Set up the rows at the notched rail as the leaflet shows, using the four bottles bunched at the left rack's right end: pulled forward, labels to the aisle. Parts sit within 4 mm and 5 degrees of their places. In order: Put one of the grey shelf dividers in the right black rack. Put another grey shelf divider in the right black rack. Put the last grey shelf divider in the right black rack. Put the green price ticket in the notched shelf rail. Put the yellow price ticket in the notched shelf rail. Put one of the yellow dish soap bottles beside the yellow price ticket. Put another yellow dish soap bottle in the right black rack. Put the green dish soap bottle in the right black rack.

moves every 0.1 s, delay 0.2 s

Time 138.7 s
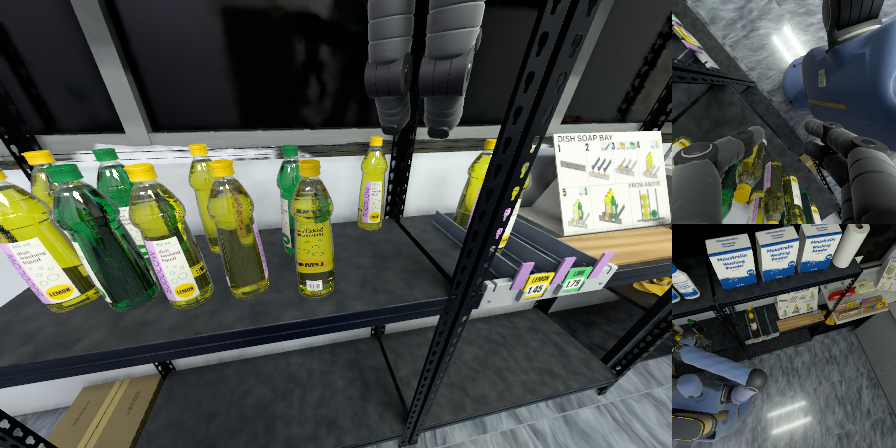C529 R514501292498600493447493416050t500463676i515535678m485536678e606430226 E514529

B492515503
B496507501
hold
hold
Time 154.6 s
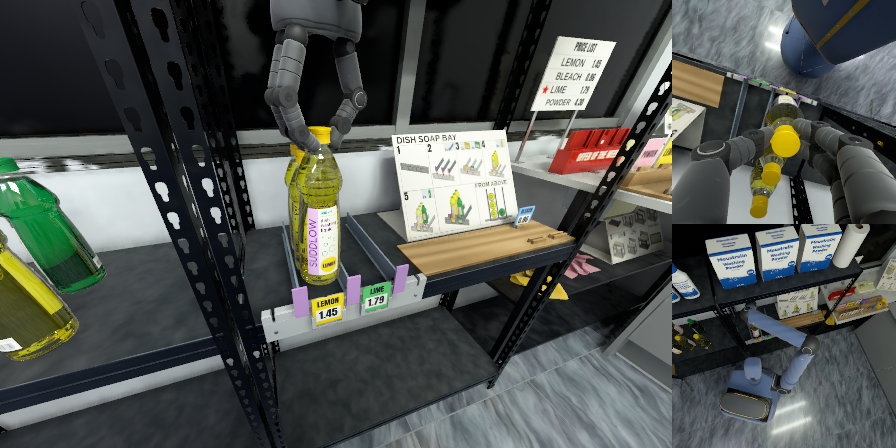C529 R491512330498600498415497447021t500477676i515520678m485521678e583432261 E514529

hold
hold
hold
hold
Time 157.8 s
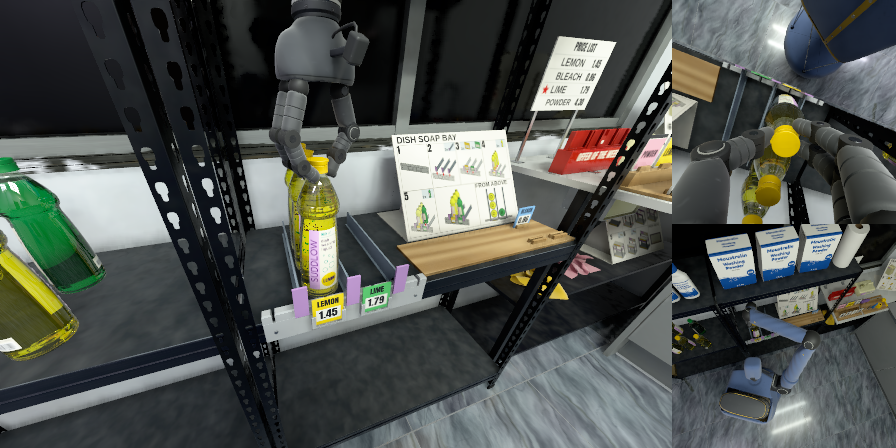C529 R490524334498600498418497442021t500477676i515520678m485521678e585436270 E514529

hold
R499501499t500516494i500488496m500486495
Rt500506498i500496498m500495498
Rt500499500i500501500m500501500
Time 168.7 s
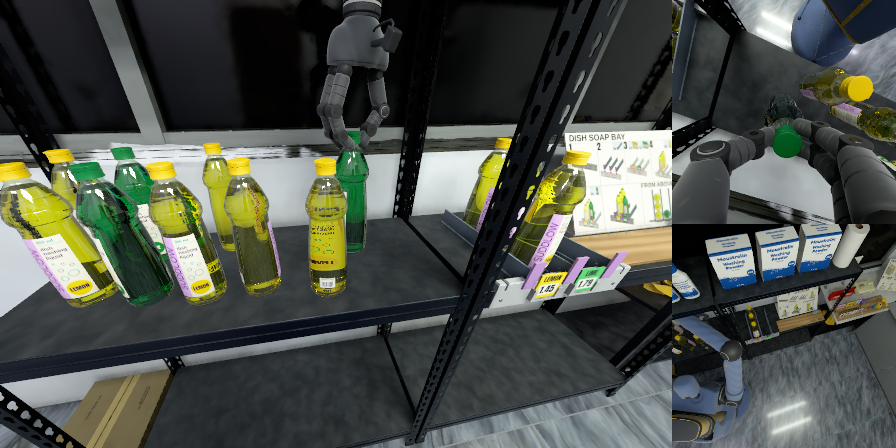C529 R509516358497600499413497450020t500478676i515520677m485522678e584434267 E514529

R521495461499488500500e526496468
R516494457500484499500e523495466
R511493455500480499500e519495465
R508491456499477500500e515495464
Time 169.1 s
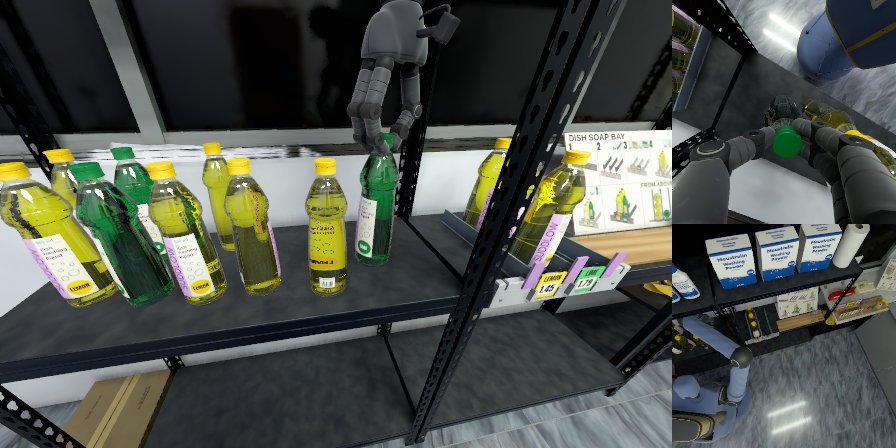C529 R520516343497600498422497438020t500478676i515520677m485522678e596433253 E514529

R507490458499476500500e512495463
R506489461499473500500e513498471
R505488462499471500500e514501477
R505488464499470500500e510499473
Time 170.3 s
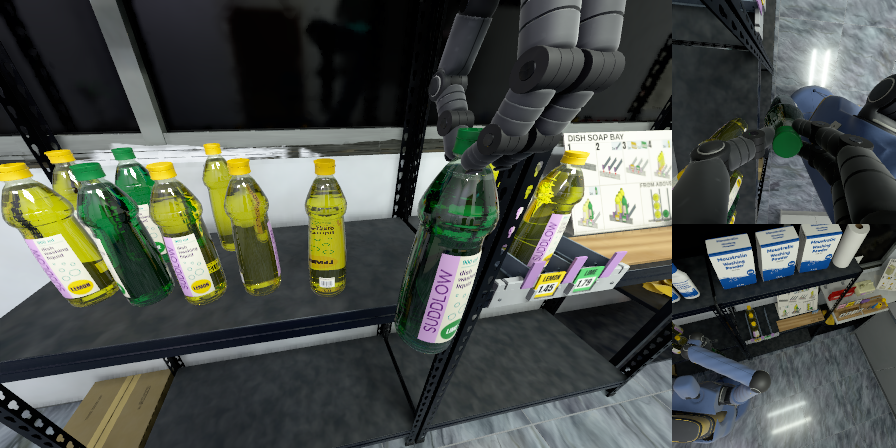C529 R528509294501600498526497403020t500478676i515520677m485522678e615435223 E514529

R498496490499494500500
hold
hold
R499496500499500500500
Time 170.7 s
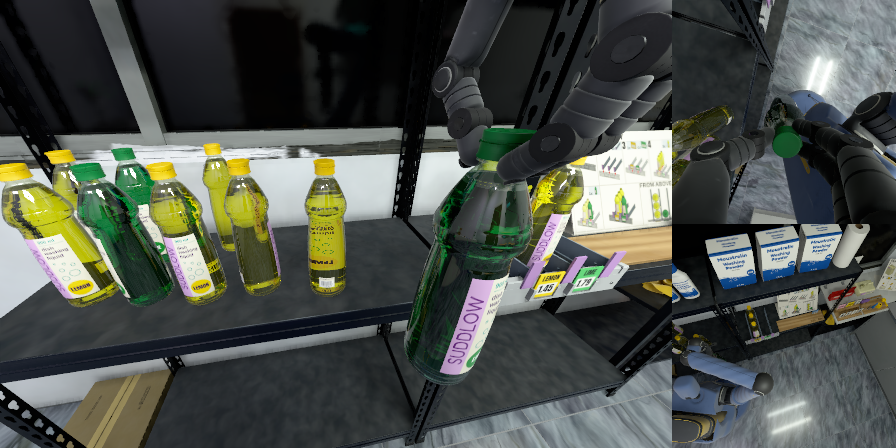C529 R528508288501600497539497408020t500478676i515520677m485522678e617435221 E514529

hold
hold
hold
hold
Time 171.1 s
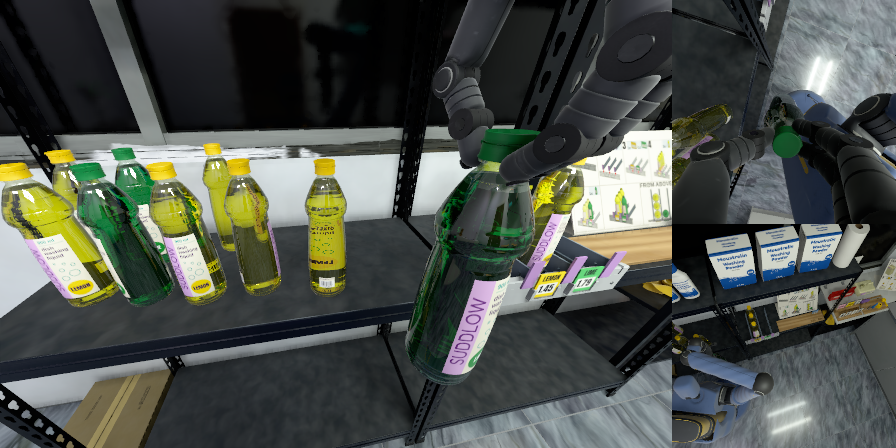C529 R528508288501600496539496408020t500478676i515520677m485522678e617435221 E514529

R497497499
hold
hold
hold
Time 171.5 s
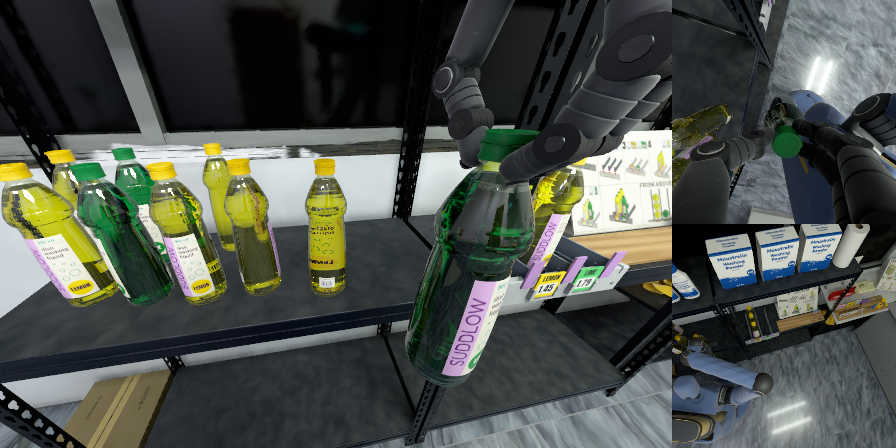C529 R528508288501600496539496408020t500478676i515520677m485522678e617435221 E514529

B501499500
B504493499
B508484497
B512475494
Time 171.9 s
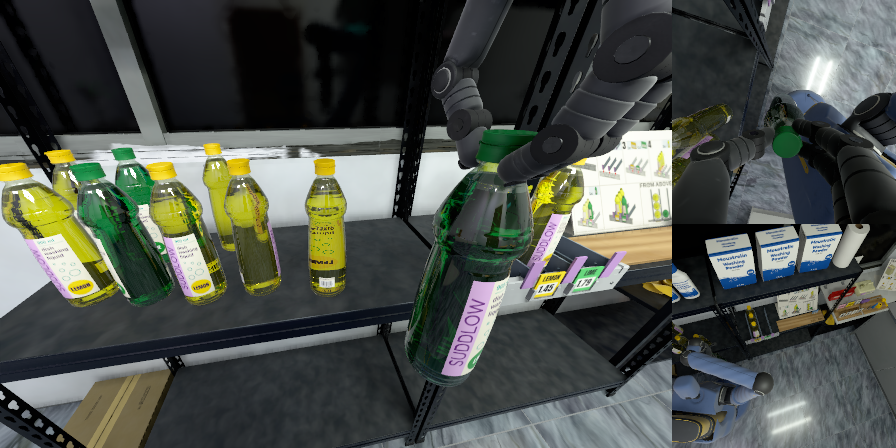C529 R528508288501600496539496408020t500478676i515520677m485522678e618435221 E514529

B516467493
B520459492
R498496499 B523453490
B526447489
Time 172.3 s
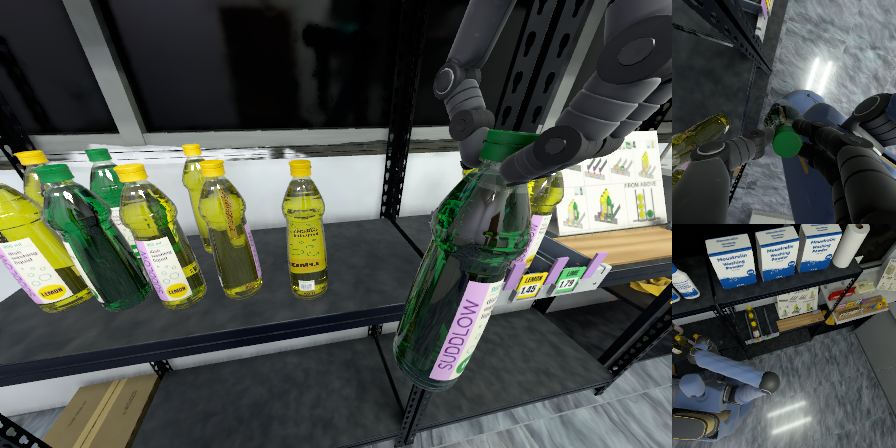C529 R528508288501600496539496408020t500478676i515520677m485522678e620435221 E514529

B528443488
B530439487
B531437487
B531437487
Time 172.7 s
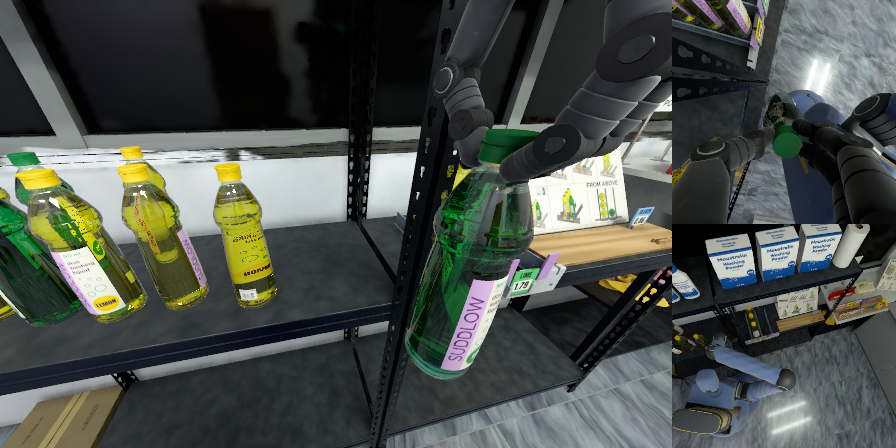C529 R528508288501600496539496408020t500478676i515520677m485522678e617435221 E514529

B530438487
B530439487
B529442488
B526447489
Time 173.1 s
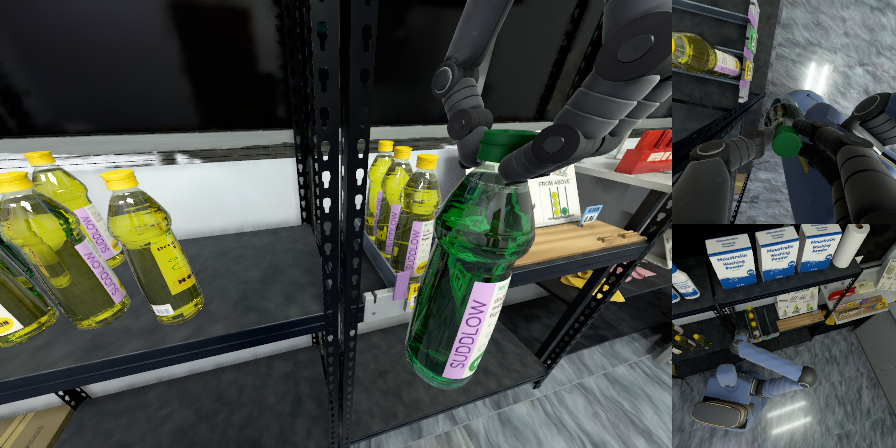C529 R528508288501600496539496408020t500478676i515520677m485522678e620435221 E514529

B523453490
B520459492
B517466493
B513474495
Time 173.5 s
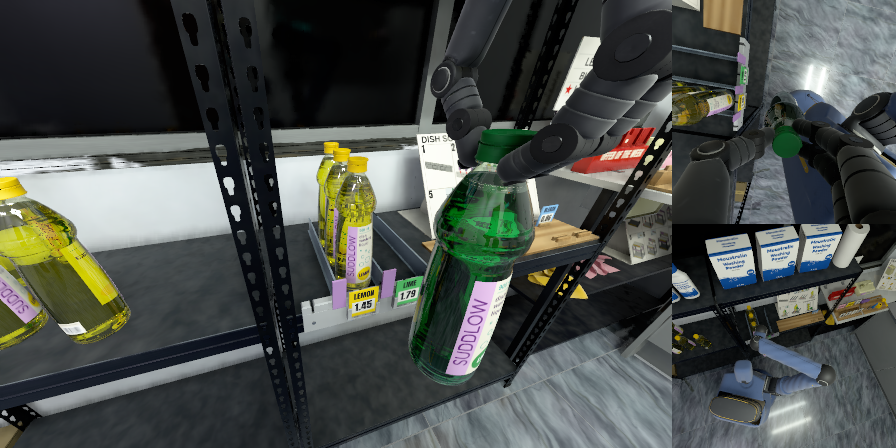C529 R527508288501600496539496408020t500478676i515520677m485522678e616435221 E514529

Ri500486495m500479491 B508483496
B504492498
hold
hold
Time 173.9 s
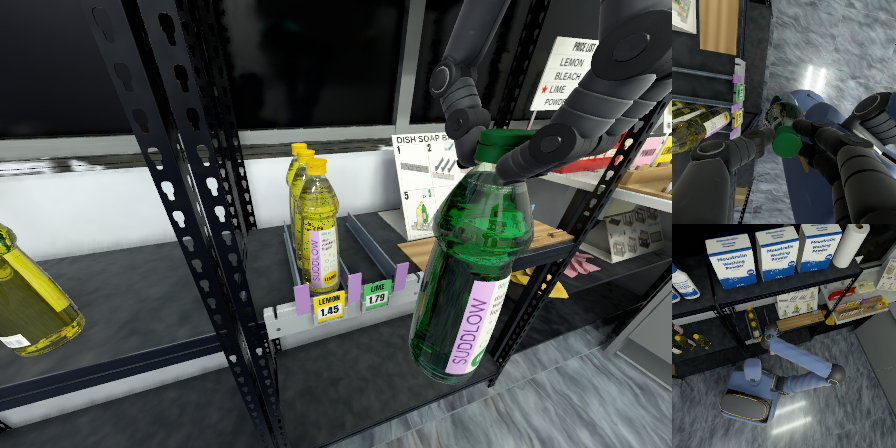C529 R527508288501600496539496408020t500478676i515520677m485522678e616435221 E514529

hold
hold
R499496503
R496495507
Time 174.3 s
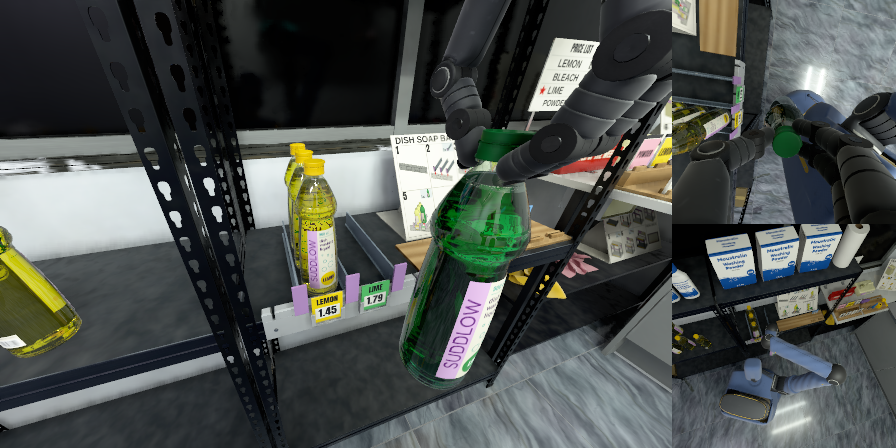C529 R528508288501600496539496408020t500478676i515520677m485522678e617435221 E514529

R494495513500501499500
R493494518
R491493526500502500500
R490493532
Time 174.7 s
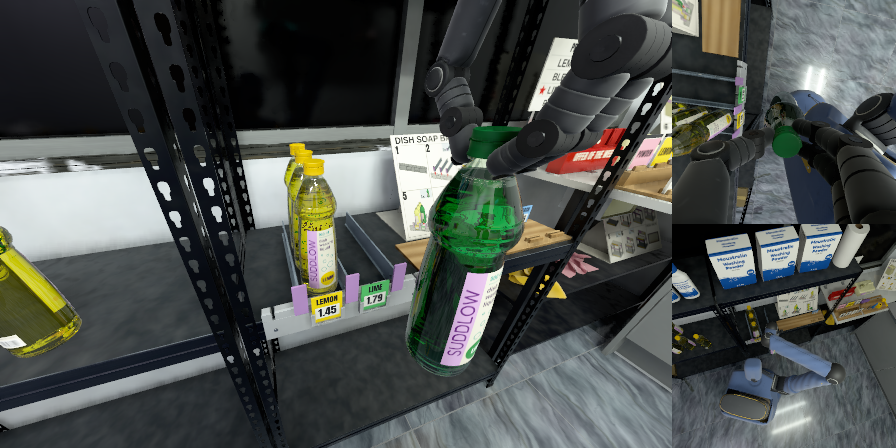C529 R526508292501600496538496408020t500478676i515519677m485522678e612433224 E514529

R489492537501502500500
R487492539501502499500e470490511
R487492539501502499500e465488505
R488493537501502499500e469491509
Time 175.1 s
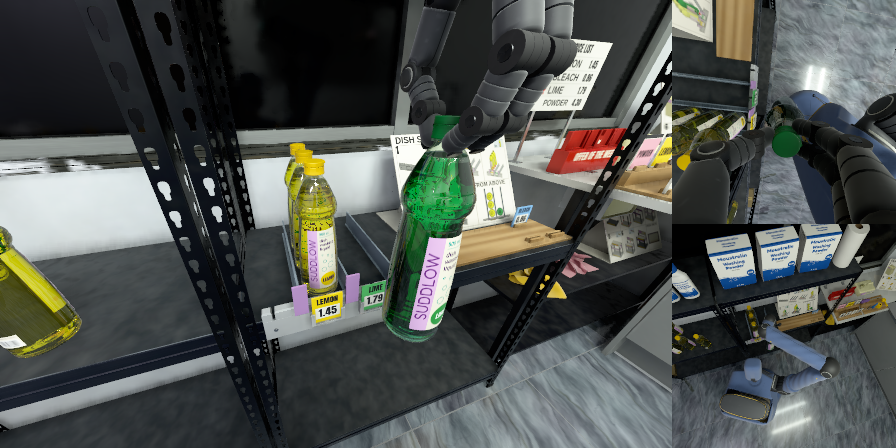C529 R523506306501600496535496407020t500478676i515519677m485522678e602430232 E514529

R489494535501502500500e476495515
R489495533e479497518
R489497530501501500500e481499518
R489499527e484500519
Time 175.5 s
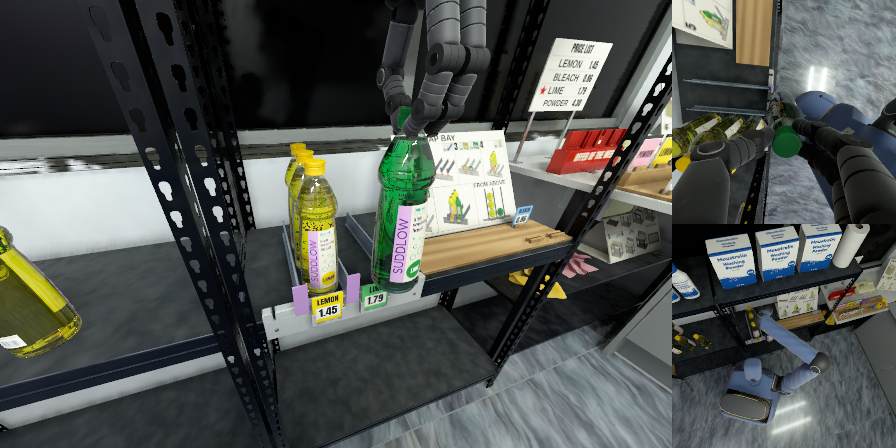C529 R518505322501600495533495406020t500478676i515519677m485522678e590427239 E514529

R491502524501501500500e487502519
R492504523501501500500e490503519
R492506521501501500500e493504519
R492507518e495504519
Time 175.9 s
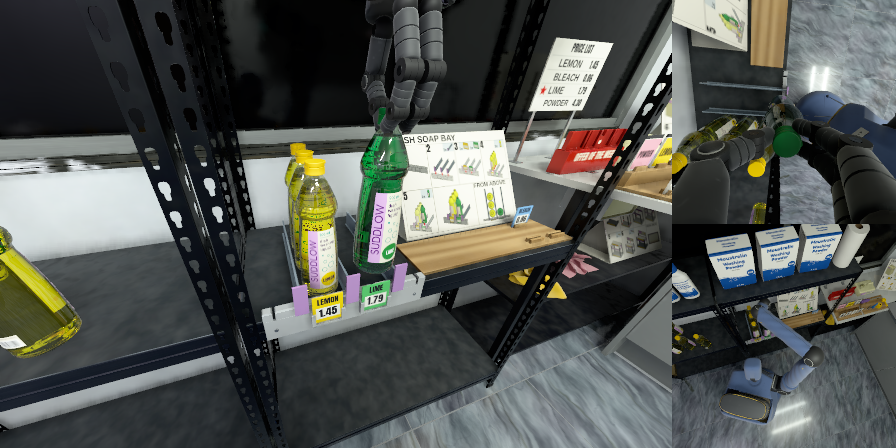C529 R515506334501600496532496405020t500478676i515519677m485522678e584427247 E514529

R494507513500501500500e498504516
R495506510e500504513
R496504507e501503510
R497501504e500502506
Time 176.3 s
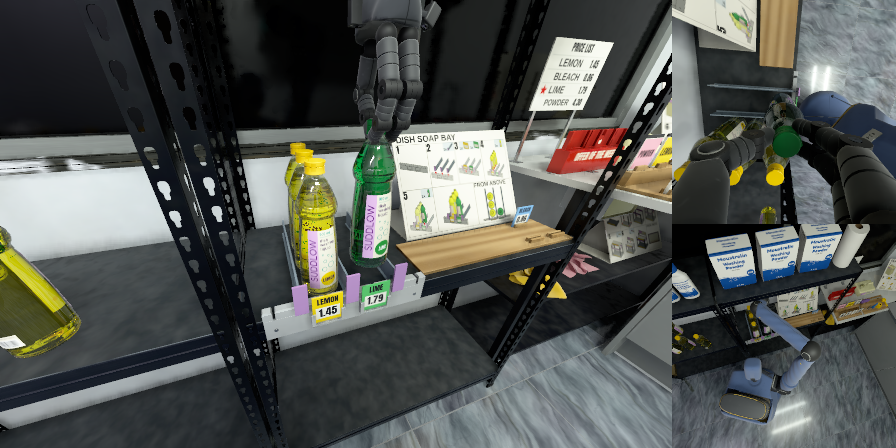C529 R513511341501600496530496405020t500478676i515519677m485522678e582429254 E514529

R498498501e499501502
Re499501501
hold
hold
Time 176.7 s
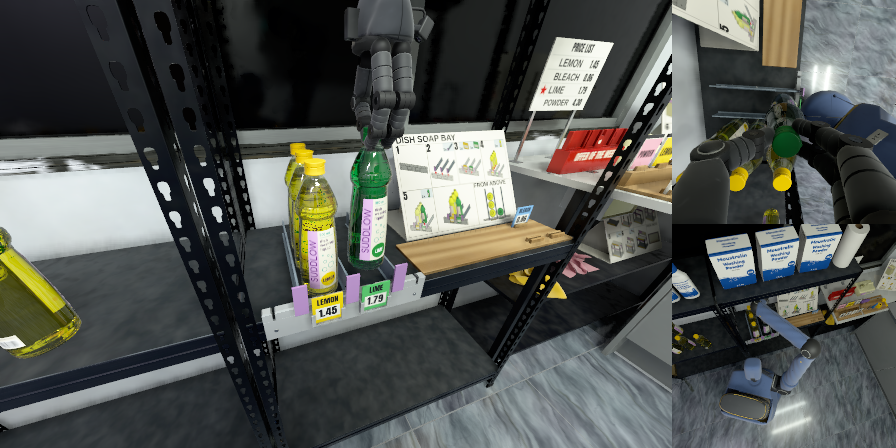C529 R512512343501600496530496405020t500478676i515519677m485522678e582430256 E514529

R498497499
hold
R498499499
R498501498
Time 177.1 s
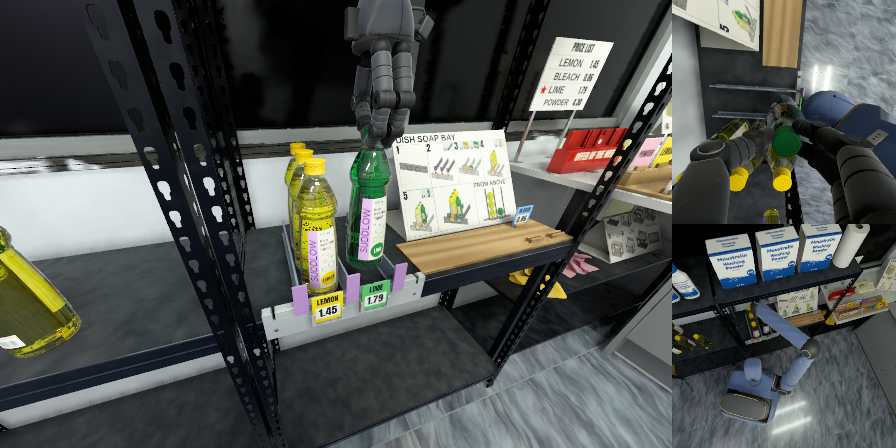C529 R512512343501600496530496405020t500478676i515519677m485522678e583430256 E514529

R498502498
R498501498
R498501497
R498503497
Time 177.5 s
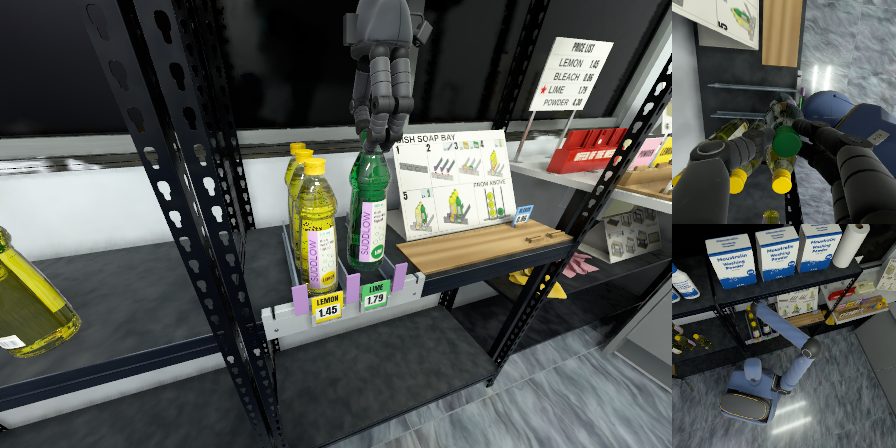C529 R512514343501600496530496405020t500478676i515519677m485522678e584431257 E514529

R498507498e507503505
R498510499e508505507
R499511499e509506509
R499511499e508506508
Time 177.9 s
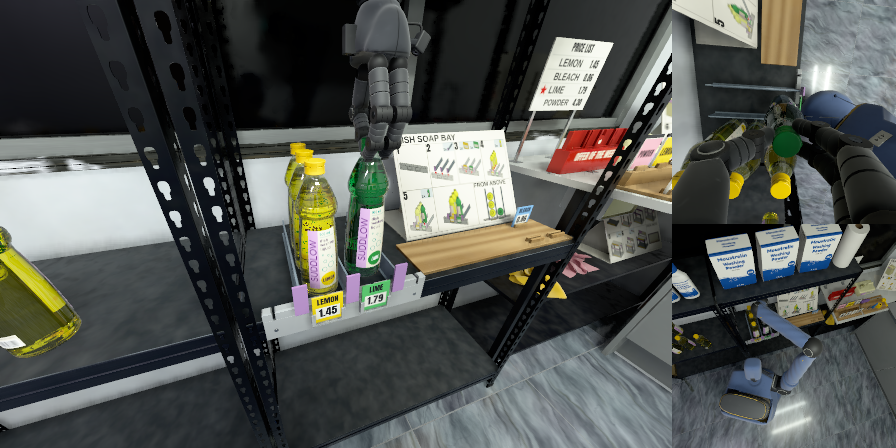C529 R511518342501600496530496405020t500478676i515519677m485522678e587432260 E514529

R499507499e506504506
R498503499e504502504
R498499499e502501502
Re500500501
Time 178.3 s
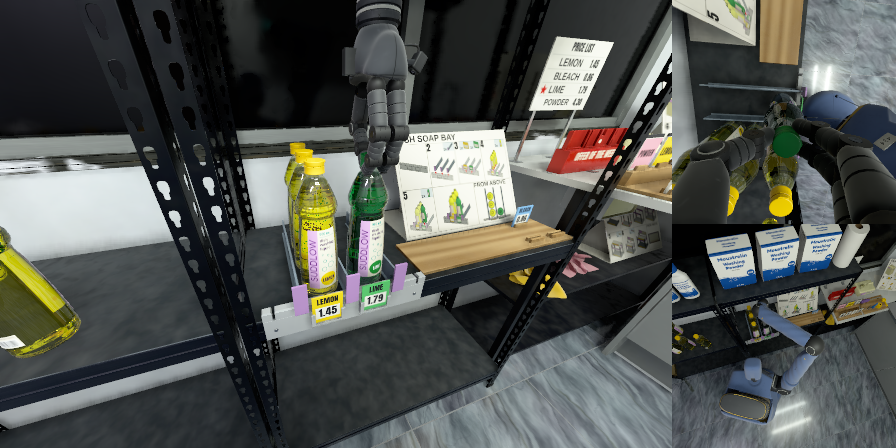C529 R511523342501600496530496405020t500478676i515519677m485522678e590434262 E514529

hold
hold
R499501499t500511496i500493497m500489496
Rt500500501i500499500m500499500
Rt500498500i500501500m500502500
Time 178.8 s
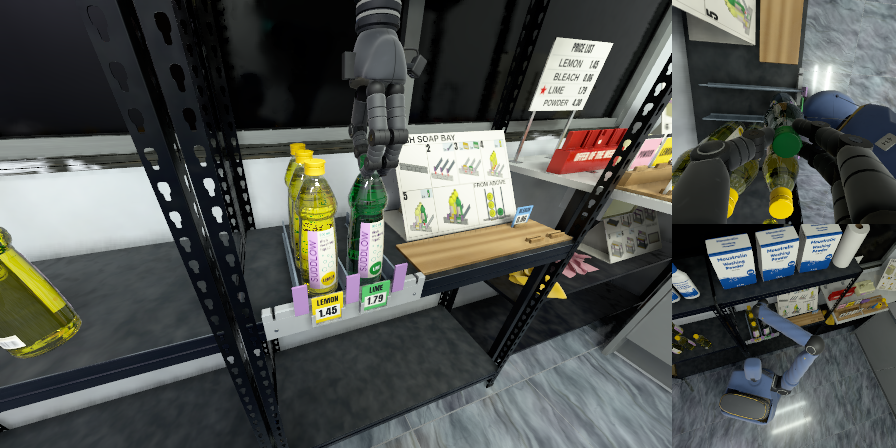C529 R511524342501600496530496405020t500478676i515519677m485522678e590434263 E514529

Rt500497500i500503500m500503500
Rt500497499i500504500m500504500
Rt500492500i500510500m500508500
Rt500489500i500516500m500510500
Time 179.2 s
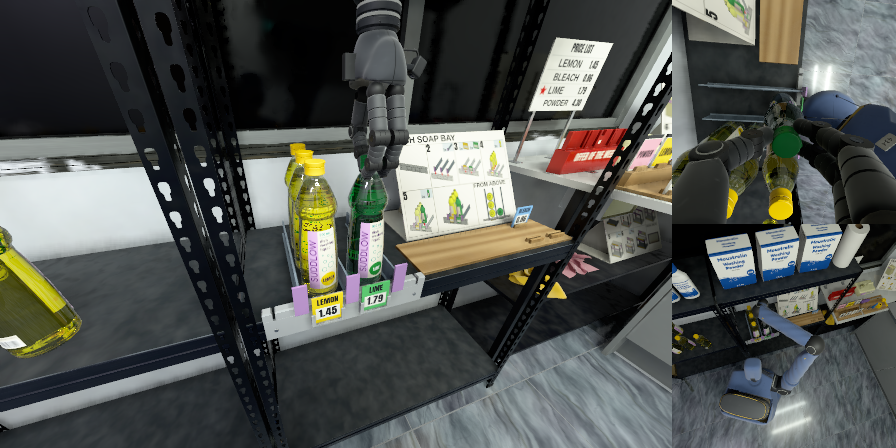C529 R511524342501600496530496405026t500475676i515522677m485524678e590434263 E514529

Ri500514500
Ri500506500
Rm500502500
R499493499
